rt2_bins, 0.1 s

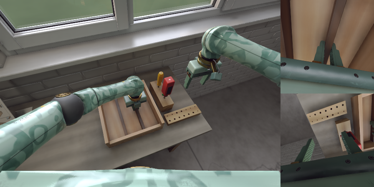R 471 -239 262, -1 0 -100, -26 96 0, 70. L 472 26 37, 0 0 -100, 34 -94 0, 14. Base. Head 0 55. Camera 109 0 702, 57 0 -82, 0 -100 0

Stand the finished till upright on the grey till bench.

0 128 128 128 128 128 128 93 128 128 131 128 128 128 167 128 128 128 128 128
